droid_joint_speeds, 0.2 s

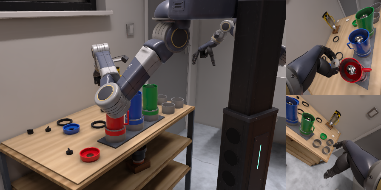R joints 85 65 -72 114 77 -78 -6, 421 -301 323, 0 0 -100, 89 46 0, 96, tips 15 -12 123, 24 106 124, 6 107 126, -10 40 66, -21 39 59. L joints 85 51 -78 109 60 -74 -8, 444 306 251, 0 0 -100, -93 37 0, 31, tips 15 -23 124, 24 -68 125, 6 -69 125, -10 -43 56, -22 -42 51. Torso joints 669. Base. Camera -643 773 615, 81 -50 -31, -53 -85 -1

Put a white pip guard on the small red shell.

[0.01, 0.00, 0.00, 0.02, 0.00, 0.00, 0.01, 0.00, 0.000, 0.000, 0.000, 0.000, 0.000, 0.000, 0.000, 0.000, 0.000, 0.000, 0.000, 0.000, 0.000, 0.000, 0.000, 0.02, 0.00, 0.00, 0.02, 0.01, 0.00, -0.01, 0.83, 0.000, 0.000, 0.000, 0.000, 0.000, 0.000, 0.000, 0.000, 0.000, 0.000, 0.000, 0.000, 0.000, 0.000, 0.000, 0.000, 0.126, -0.253, 0.58]
